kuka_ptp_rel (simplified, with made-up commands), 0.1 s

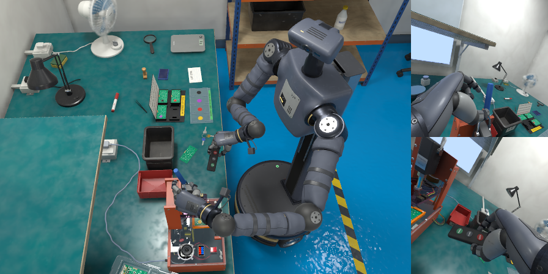R joints 31 3 -69 118 -32 -116 72, 444 18 220, 38 -5 -92, 87 -33 37, 20, tips 14 23 124, 14 69 125, 6 45 63, -10 43 56, -22 41 51. L joints 61 50 -40 72 128 -58 -5, 639 233 430, -9 -87 -48, -90 27 -33, 27, tips 15 -18 125, 15 -76 125, 6 -44 74, -10 -41 66, -22 -40 60. Torso joints 737. Base. Camera 758 838 1542, -19 -56 -81, -95 32 0

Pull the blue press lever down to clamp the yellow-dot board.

R: PTP_REL {A1 -0.03, A2 0.01, A3 -0.02, A4 -0.05, A5 -0.01, A6 0.05, A7 0.05}
R: GRIP(4.2)
L: PTP_REL {A1 -0.58, A2 -0.71, A3 -0.13, A4 1.21, A5 -1.06, A6 1.43, A7 0.81}
L: GRIP(27.7)
